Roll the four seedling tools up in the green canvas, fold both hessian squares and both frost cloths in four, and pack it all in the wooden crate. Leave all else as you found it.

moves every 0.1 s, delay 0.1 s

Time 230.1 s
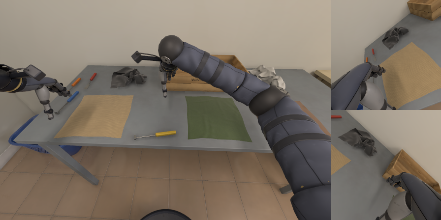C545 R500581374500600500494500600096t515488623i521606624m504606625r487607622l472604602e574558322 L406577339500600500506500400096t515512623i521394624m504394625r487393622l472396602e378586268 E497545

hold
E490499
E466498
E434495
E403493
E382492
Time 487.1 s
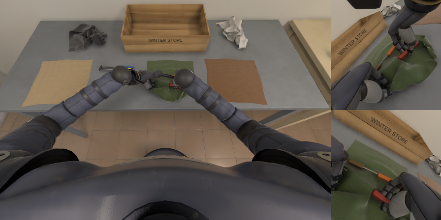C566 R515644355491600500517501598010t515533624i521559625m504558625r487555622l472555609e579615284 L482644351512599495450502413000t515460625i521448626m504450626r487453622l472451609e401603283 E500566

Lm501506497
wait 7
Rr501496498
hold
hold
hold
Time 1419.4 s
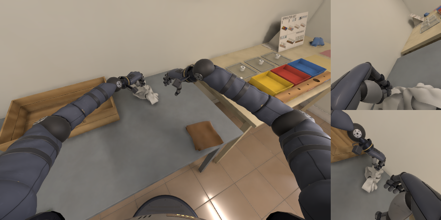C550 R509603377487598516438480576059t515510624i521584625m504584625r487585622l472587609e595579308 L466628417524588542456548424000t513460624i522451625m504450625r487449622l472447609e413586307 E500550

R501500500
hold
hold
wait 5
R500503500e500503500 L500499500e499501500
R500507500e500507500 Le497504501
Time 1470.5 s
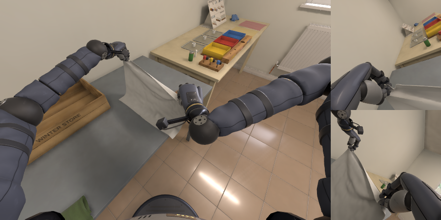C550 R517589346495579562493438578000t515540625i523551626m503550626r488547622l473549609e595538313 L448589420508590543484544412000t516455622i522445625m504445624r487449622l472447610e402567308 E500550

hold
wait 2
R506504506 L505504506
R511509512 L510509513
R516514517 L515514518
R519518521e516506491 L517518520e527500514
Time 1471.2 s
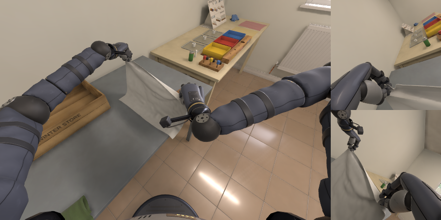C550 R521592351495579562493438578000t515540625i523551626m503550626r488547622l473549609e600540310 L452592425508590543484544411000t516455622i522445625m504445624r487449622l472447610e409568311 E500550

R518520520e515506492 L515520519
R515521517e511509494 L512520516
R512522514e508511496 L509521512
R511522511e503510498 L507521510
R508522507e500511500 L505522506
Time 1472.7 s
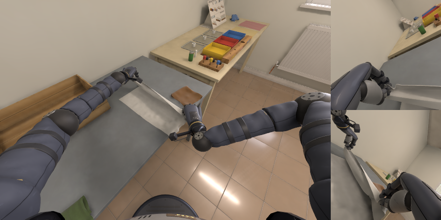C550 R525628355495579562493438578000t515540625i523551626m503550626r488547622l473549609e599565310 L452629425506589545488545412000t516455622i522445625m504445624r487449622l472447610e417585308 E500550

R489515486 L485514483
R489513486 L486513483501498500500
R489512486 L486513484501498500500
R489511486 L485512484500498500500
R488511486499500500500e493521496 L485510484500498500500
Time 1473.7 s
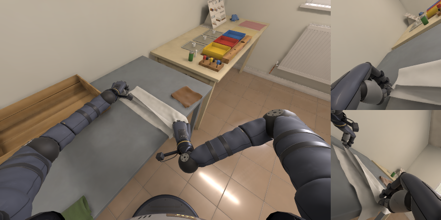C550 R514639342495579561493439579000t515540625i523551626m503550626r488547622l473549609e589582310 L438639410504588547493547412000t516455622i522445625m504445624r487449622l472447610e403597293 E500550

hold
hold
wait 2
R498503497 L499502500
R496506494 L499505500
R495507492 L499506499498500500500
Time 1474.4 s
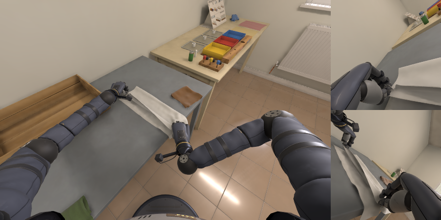C550 R512640341495579561493439579000t515540625i523551626m503550626r488547622l473549609e587583309 L438640409503588547493547412000t516455622i522445625m504445624r487449622l472447610e403597292 E500550

R494507493e495511496 L499506499497500500500t501491497
Rt502515494i497491496m501496497r500502500l500502501e497509496 L499503500496500500500t501492497i499507497
R498501499t501507497i498498498m501500498r500505500l499505501 L500501500494500501500t501493498i499506498
R499499501t500496499i499510501m501508499r500507499l499510500 L500498500492500501500t500497499i499504498m501500500r500498500l500498500
R500498502t501499499i500503499m501503499r500506500l500505500 L500498500490500501500t500505501i499499500m500497501r500494500l500495500
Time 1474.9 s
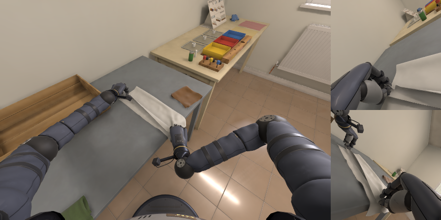C550 R510643339495579561493439579000t514540625i521552626m503552626r488549622l472551610e586587308 L437642409503591541493541409000t516455622i522445625m504445624r487449622l472447610e403595294 E500550

R500497503t501489500i499510499m500511500r500511500l501511500 L500498500489500501500t500514502i499493500m500492501r500489500l500492500
R500497502t501495500i500503499m500504500r500506501l501505500 L501499499489500501500t500511502i500495500m500495501r500493500
R500498501501500500500t500490500i500509500m500509500r500510500l501508500 L501499497491500500500t500513501i500490500m500492500r500490500l500492500e501487509
R500498499t500496500i500504500m500504500r500505500l500505500 L500499495493500500500t500505500i500496500m500497500r500496500
R500497496502500500500t500492500i500508500m500508500r500509500l500509500 L499500494494500501500t500507500i500493500m500493500r500493500l501492500
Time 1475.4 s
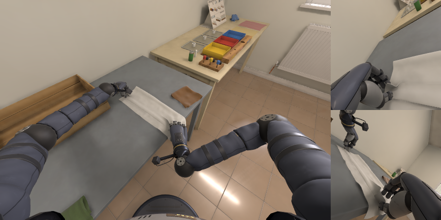C550 R510642340495579562493438578015t515532624i521562625m504562625r488562622l473563609e586586308 L437642407502597523493523403016t515468624i521438625m504437625r487438622l472438610e403587300 E500550

R500497495503500500500t500496500i500503500m500504500r500504500l500505500e503507495 L499500492495500501500t500503500i500497500m500497500r500497500
R500498494t500493500i500506500m500507500r500507500l500507500e504510493 L499500490496500500500t500505500i500495500m500495500r500495500l500494500
R501498493t500496500m500504500r500504500l500504500e504509493 L499500488497500500500
R500498490t500494500i500506500m500506500r500506500l500506500e503509493 L498501485497499500500
R499498488m500503500e502509493 L496501483498499500500
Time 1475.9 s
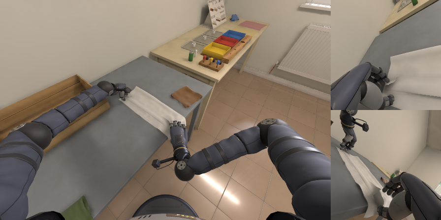C550 R511640337495577564493436577035t515522624i521572625m504572625r487573622l473575610e588590305 L437642401501599514493514401032t515476624i521430625m504430625r487429622l472428610e399585298 E500550

R499498487t500494500i500505500m500505500r500505500l500505500e501508494 L496501481498499500500
R500498486e502510492 L497501479498498500500t500501500i500499500m500499500r500499500l500499500
R503499488t500496500i500504500m500504500r500504500l500504500e506510490 L499500479
R506498490t500497500i500503500m500503500r500503500l500503500e509506491 L500499479500499500500t500503500i500498500m500498500r500498500l500497500
R510499492500497500500 L503494478501499500500t500502500
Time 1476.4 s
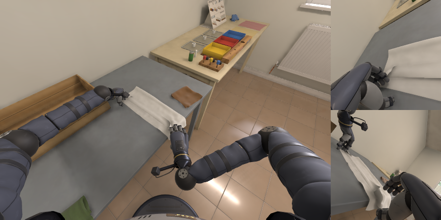C550 R511639330495577564493436577048t515515624i521578625m504578625r487579622l473581610e589594302 L435643391500599511495511401034t515477624i521429625m504429625r487428622l472427610e394586293 E500550

R513499495500493500500t500498500i500502500m500502500r500502500l500502500 L506487477503498500500t500504500i500496500m500496500r500496500l500496500
R518499497499489500500 L510479475506498500500
R521499497498486500500t500498500 L513473473508499500500t500504500i500496500m500496500r500496500l500497500
R522498498499485500500r500501500 L514470474509499500500t500504500i500497500m500497500r500497500l500497499
R520499499499486500500e539476480 L513472478508499499500t500504500i500497500m500497500r500497500l500496500
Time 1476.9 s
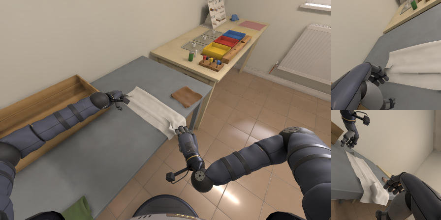C550 R519639327485578561481437576053t515513624i521581625m504581625r487582622l473584610e603587298 L439634378500598520498520402043t515482624i521424625m504424625r487424622l472422610e385586283 E500550

R516499500499488500500e532483477 L511478484506500499500
R512500500499492500500e523488482 L508485488505500500500
R506500500499496500500 L504493494i500499500
hold
R500500501
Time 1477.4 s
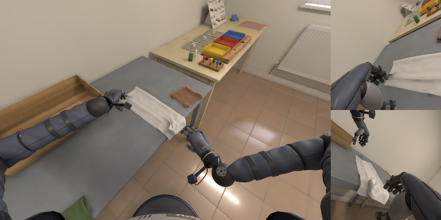C550 R526638327474579556467438572054t515512624i521581625m504581625r487582622l473584610e618578289 L444623371500595531500531405050t515486624i521421625m504421625r487421622l472418610e382585279 E500550

L500500500
R500499501t500501500r500499500 L500500501t500499500r500501500l501502500
R496496503497501499500 L499501508499500500500i500501500m500501500
R490493506493503498500t500502500i500499500r500498500l500498500 L497504517497500500500t500497500i500503500m500503500r500503500
R484489509490505496500t501506500i500497500m500499500 L495507526496501500500t500495500m500502500l500502500
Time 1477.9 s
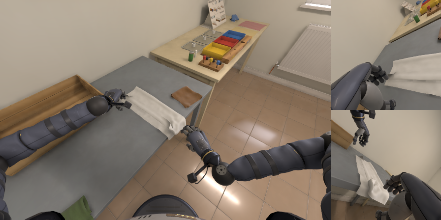C550 R525638328475580555467440573054t515512624i521581625m504581625r487582622l473584610e617578290 L444624372500595531500531405049t515485624i521421625m504421625r487421622l473419610e383586280 E500550

R481487511488505495500t500503500m500497500r500498500 L494508533496502500500t500497500i500503500m500503500r500503500l500501500e512497519
R480485512486505495500t500504500i500498500m500498500l500499500 L494509535496501500500t500498500m500501500l500504500e514495522
R481485512486506495500t500500501i500498500m500497500r500498500 L494508534496501500500t501493499i500505499m500503499r500503500l500505500
R482487510488506496500t500504500i500498500m500499500l500498500 L495507532496501500500t500499500i500501500m500501500
R484489508489505496500t500499500m500498500r500498500e477486521 L495506528496501500500t500495500i500503500m500502500r500503500
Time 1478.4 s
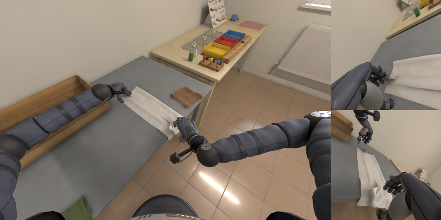C550 R515630334488593534472464589046t515517625i521578625m504578625r487579622l473581610e604572305 L441629391501598521497521402037t515478624i521427625m504426625r487426622l473425610e392584293 E500550

R488491507491503496500t500499500 L496505522t499500501m500503501
R491493505494502498500 L497503515499500500500t500497500m500501500
R495496502497502499500 L499502507t501490498i500505499m500503499
Lt500501500i500500501m500501500
L500500500500500501500
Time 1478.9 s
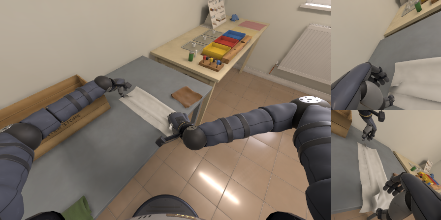C550 R510627336494597523476476594045t515516625i521577625m504577625r487577622l472580610e598568310 L439631399501598517496517402027t516472623i521431625m504429625r487428622l473425610e397583297 E500550

Li500498500
hold
R500501500t500501500r500499500l500499500
R499502503499504500500t500506499i500498500m500499500 L500501500
R499502506499508500500t500503500m500498500r500498500 L500502502t500499500i500499500m500501500l500501500
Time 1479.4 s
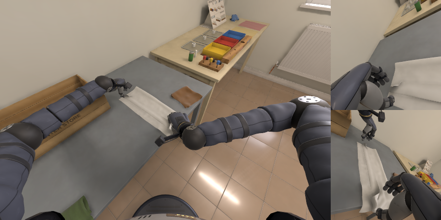C550 R510628337495597523478476595043t515518624i521576625m504577625r488577622l472579610e597568310 L439631400500598517496517402034t515478624i521429625m504429626r487428622l473425610e397583298 E500550

R498503510498513500500t500504500i500498500l500498500 L499503504499501500500i500501500
R497505513497516500500t500501500i500498500m500497500r500497500 L499504505i500499500r500501500
R496505514498517500500t500504499i500498500m500499500l500497500e478508508 L499504505499501500500i500501500
R497505513498518500500t500501500i500498500m500497500r500497500l500499500e477507508 L500504504i500499500l500501500
R497505513498518500500t500502500m500499500l500497500 L500503504500501500500t500495499i500502500m500502499
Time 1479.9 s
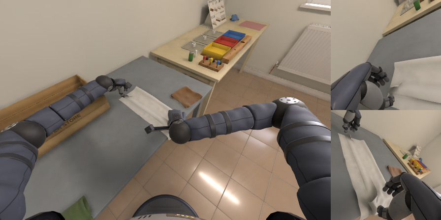C550 R509630342500598520503480598035t515523624i521573625m504574625r488573622l472577610e589572313 L439633402501599516495516401033t515477624i521429625m504430625r487429622l473426610e399583299 E500550

R497505513498517500500t500507499i500496500m500498500r500497500l500496500 L500504504499501500500t500499500m500501500
R497504513498517500500t500500501i500500501m499500500r500498500 L499504505t500496500m500501500
R497505513498517500500t500504500i500497500m500498500r500497500l500497500 L499504505t500502500r500501500l500501500
R497505514498517500500t500499501m500497500 L500504504499501500500
R497506513498516501500t500503499i500496499m500499500l500498500e480505502 L500505504t500501500i500499500
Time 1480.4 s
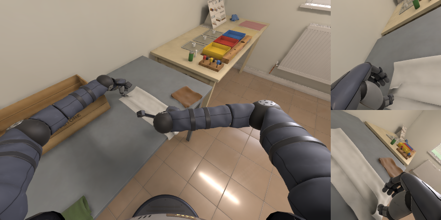C550 R507633350506599514539485591028t515527624i521569625m504570625r488569622l472572610e575578315 L438635404501599514493514401030t515475624i521430625m504431625r487430622l473428610e402583301 E500550

R498509508498510501500t501508498i500495499m500498499 L500507504i500501500
R500514503t500501500i500500501m501500500 L500509502t500501500i500499500r500501500l500501500
R501516501499500500500t500504499i500499500m500499500 L500510501t500496500i500502500m500502500
R500515502499500501500t499497501i500501500m500501501r500499500l500499500 L500509501t500499500r500502500l500502500
R500514502499500501500t500503499i500497499m500499500 L499508501t500496500r500501500
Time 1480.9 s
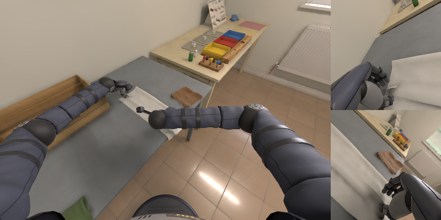C550 R507640353506599510547488587022t515531623i521566625m504570625r488568622l472570610e571582315 L438641406501599514493514401026t515473624i521432625m504432625r487431622l472429610e404585302 E500550

R500512501t500496501i500500501m500497500r500499500 L500507501t500501500
R500507500t500502500i500499500m500499500 L501504501
Rt500496501i500501500m500498500
hold
R500499500499500500500t500500501i500498500m500496500r500497500l500497500 Lt500497500i500503500m500503500r500503500l500503499
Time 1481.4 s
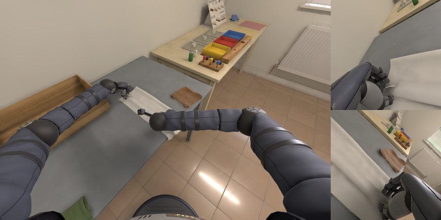C550 R507644353505599510547489587023t515528624i521566625m504567625r488567622l472570610e571584314 L438643406501599514493514401027t515474624i521432625m504433625r487432622l472430610e405585302 E500550

Rt500503500i500499500m500501500r500494500l500494500 L499500500t500498500i500501500m500501500
Rt500509498i500496499m500499499 Lt501492498i500503499m500502499l500502500
R500500500t500503499i500499500m500499500r500496500l501495499 Lt500499500i500499500m500501500
Rt500507498i500497499m500497500 Lt500495499i500502500m500502500
Rt501511496i500494498m500496499 Lt501491498i500505499m500503499
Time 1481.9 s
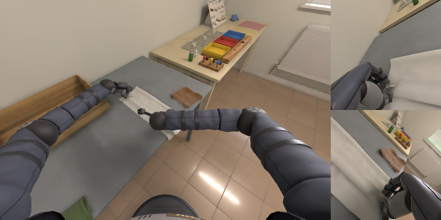C550 R507644353505599509547490588015t515534623i521563625m504565625r488561622l473563609e571584314 L438643406501599514493514401020t515469623i521434625m504435625r487435622l472433609e405585302 E500550

Rt501512496i500493498m500496499r500499500 Lt500502500i500499500m499500500
Rt501507498i500496499r500499500 Lt500498500i500501500m500501500
Rm500498500r500498500l500499500 Lt499503502i500500501m500502501r500503500l500503500
Rt500503499i499497500m500498500 Li500502501
Rt500504499r500498500l500498500 Lt499504501i500498500m500499500
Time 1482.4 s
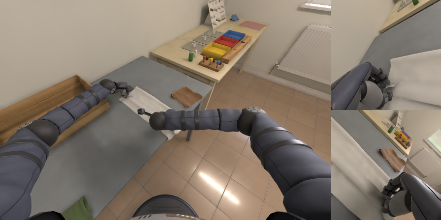C550 R507644353505599509547490588000t516544620i521557624m504559624r488559622l473561609e571584314 L438643406501599514493514401014t515467624i521437625m504439625r487437622l472436609e405585302 E500550

Rt501505499m500498500 Lt500496499i500502499m500502499r500501500
Ri500496499m500498500r500498500l500498500 Lt500498500i500503500m500503500r500504500l500504500
Rt501505498i500495498r500498500l500498500 Lt500497501i500503501
Rt501506498i500494498m500498499r500498500l500498500 Lt500499501i500503501
Lt500498500i500501500m500501500
Lt501492497i500505498m500504499r500503500l500502500
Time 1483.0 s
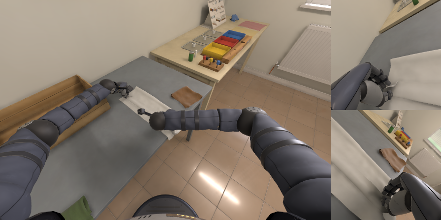C550 R507644353505599509547490588000t516545621i521557624m504557624r488556622l473558609e571584314 L438643406501599514493514401009t515465625i521440626m504441625r487441622l472440609e405585302 E500550

Rm500498500r500499500l500499500 Lt500498500i500502500m500501500l500502500
Lt500494498i500504499
Lt501490496i499505498m500501499r500503500l500504500
Ri500493498 Lt501486494i499508497m500504498r500503500
Rt501507497m500498499 Lt501488496
hold
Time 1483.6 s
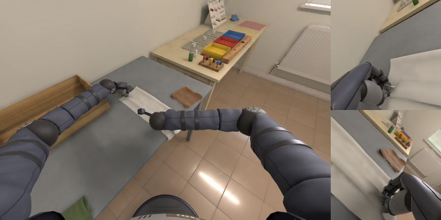C550 R507644353505599509547490588000t516545621i521557624m504557624r488555622l473557609e571584314 L438643406501599514493514401000t515457622i521444624m504444624r487446622l472444609e405585302 E500550

Rr500499500l500499500
Lr500501500l500501500
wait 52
R500494499502499500500 L499494500501500500500
R499487497503498499500 L498488500503500500500
R498484495505496497500e500490505 L496485500504498500500
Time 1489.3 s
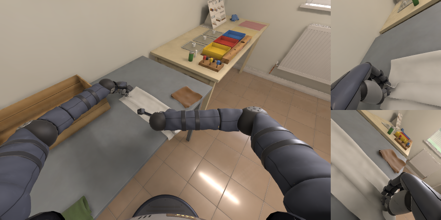C550 R507642353506599511546488588000t516545621i521557624m504556624r488554622l473556609e571583314 L438641406501599515493515401000t515456622i521443625m504445624r487448622l472446609e405585302 E500550

R497485493507495497500 L494486499505497499500
R495491490507494497500 L491491498504497499500i500509497
R493496488508493496500 L490496497503496500500
R491500486509491496500 L489500495503494500500
R490501485509490497500 L488501494502494500500
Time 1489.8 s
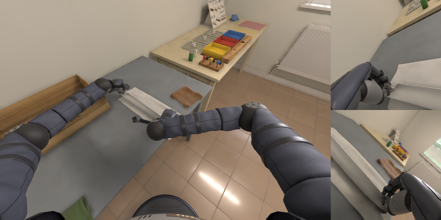C550 R503636348510596527532471590000t516545621i521557624m504556624r488554622l473556609e569580316 L433636405500597523501523403000t516456622i521444625m504445624r487448622l472446609e399586297 E500550

R491504486508490497500 L489503494501494500500
R493506488508491497500 L492505495502494500500e496502495
R495510490508492498500 L495509496502495501500t501489495
R496513492507493499500e495504499 L495512497501495501500
R497512495505495499500 L497511498500496500500
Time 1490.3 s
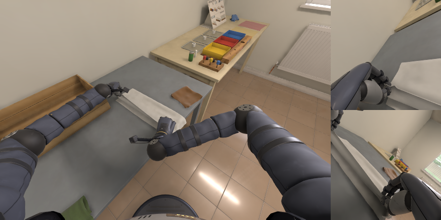C550 R499639343508590542517457589000t516546621i521557625m504556624r488554622l473556609e567582315 L429639403498597526510526404000t516456622i521444625m504445624r487448622l472446609e397588295 E500550

R499509497503497499500 L498508498500498500500
R500505498501498500500 L498504499
L499501500
hold
hold
hold
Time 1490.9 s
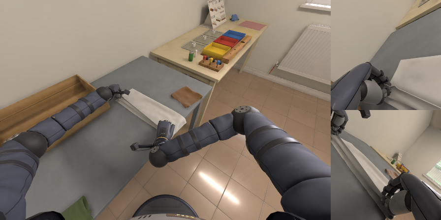C550 R498642342506588546512453588000t516546621i521557625m504556624r488554622l473556609e566583315 L429642402497597526513526404000t516456622i521444625m504445624r487448622l472446609e398590294 E500550

hold
R503495502 L501495502501501501500
R505488505 L503488505501503501500
R508482508 L506482508502505500500
R511478511e512482505 L508479510503506500500
R512476513 L509477512505507500500
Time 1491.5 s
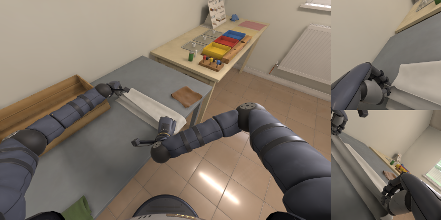C550 R501635345506588546513453588000t516546621i521557625m504556624r488554622l473556609e570578317 L431635405498596529506529404000t516456622i521444625m504445624r487448622l472446609e398587296 E500550

R513477514501500499500 L511476514506508500500
R515477515502500499500 L513477515507509500500
R517476517503501500500 L514476517509510500500
R519477518504501499500e518479501 L516477518509509499500
R519478518504500499500 L516477519508508499500
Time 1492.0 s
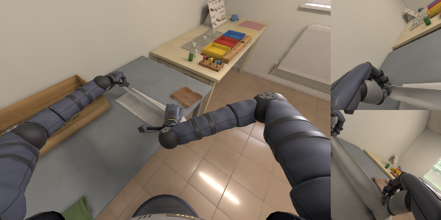C550 R509622354507586550512449585000t516546621i521557625m504556624r488554622l473556609e579568318 L439622414505591542491542410000t516456622i521444625m504445624r487448622l472446609e400584299 E500550

R518479518 L516478520506508500500
R518480518501500500500 L516478520504507501500
R518480518 L516479519502505501500
R518481517 L516480519501505501500
R518481517e516482495 L516480520501505500500
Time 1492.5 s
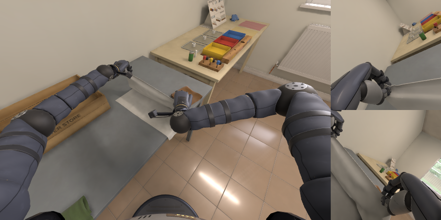C550 R519611364507585552512447584000t516546621i521557625m504556624r488554622l473556609e590560315 L448611424510588546480547414000t516456622i521444625m504445624r487448622l472446609e407576308 E500550

R517482517 L516481519500504500500
R516484515 L514483518500503500500
R514487514 L513486516500502500500
R511490511 L510489512
R508493507 L507492509501501500500
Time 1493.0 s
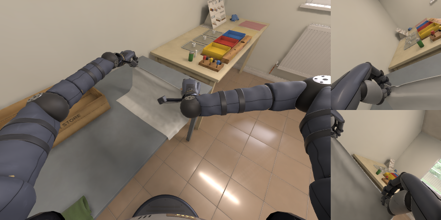C550 R526603372507585552512447584000t516546621i521557625m504556624r488554622l473556609e596553313 L456603433513589545476546415000t516456622i521444625m504445624r487448622l472446609e419568315 E500550

R505496504 L503496505
hold
hold
hold
hold
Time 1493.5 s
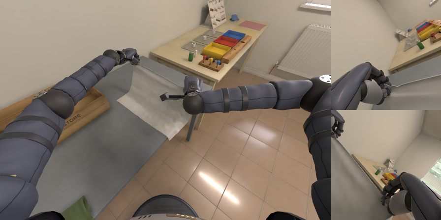C550 R527602373507585552512447584000t516546621i521557625m504556624r488554622l473556609e598553312 L457602434513588545475547415000t516456622i521444625m504445624r487448622l472446609e421568316 E500550

hold
hold
hold
hold
hold
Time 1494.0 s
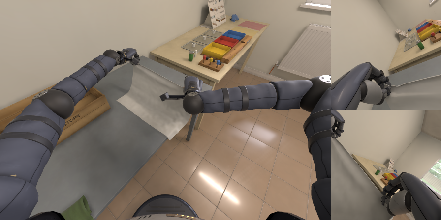C550 R527602373507585552512447584000t516546621i521557625m504556624r488554622l473556609e598553312 L457602434513588545475547415000t516456622i521444625m504445624r487448622l472446609e421568316 E500550

R505494504 L503494505501500500500
R509489509 L507488509502499500500
R513488512 L511486511503499499500
R515489513e508490495 L512489512503499499500
R511492510 L509493510503498500500t501489496
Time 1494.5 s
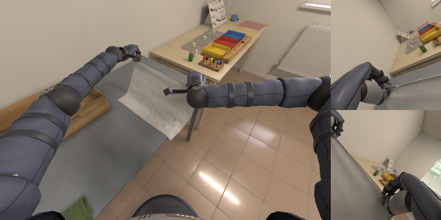C550 R531598377507585552512447584000t516546621i521557625m504556624r488554622l473556609e600551311 L461598438514587548477550416000t516456622i521444625m504445624r487448622l472446609e426566318 E500550

R507497507 L505497506504497500500
R504504503 L501504502503497499500
R501511499501500500500 L498512499503497499500r500501500e495505498
R498519496502500500500 L496520496502496500500m500503499l500501500
R497523495502501499500 L495523494502496500500
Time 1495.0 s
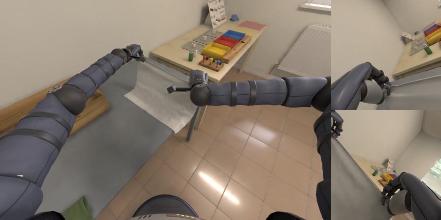C550 R533600380507584553512446583000t516546621i521558625m504556624r488554622l473556609e602550310 L463600440512584553482555418000t516456623i521444625m504445624r487448622l472446609e430566319 E500550

R497522495502501499500 L495521495501497500500
R497517496 L494517495501498500500
R499510497 L496510497
hold
hold
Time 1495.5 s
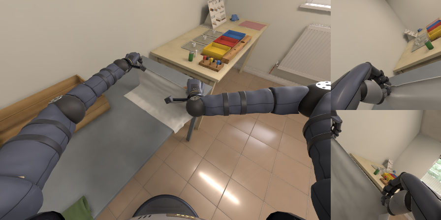C550 R532608378508583555512444582000t516546621i521558625m504556624r488554622l473556609e599557311 L461608438510583555485556419000t516456623i521444625m504445624r487449622l472447609e427573316 E500550

hold
hold
hold
hold
hold
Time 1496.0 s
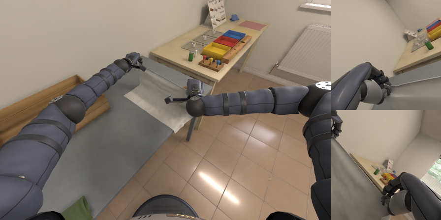C550 R532608378508583555512444582000t516546621i521558625m504556624r488554622l473556609e599557311 L461608438510583555485556419000t516456623i521444625m504445624r487449622l472447609e427573316 E500550

hold
hold
hold
R498504496501500500500e496500502 L496504496501499500500
R494509492 L492509492
R490514488502501500500 L487515488502498499500
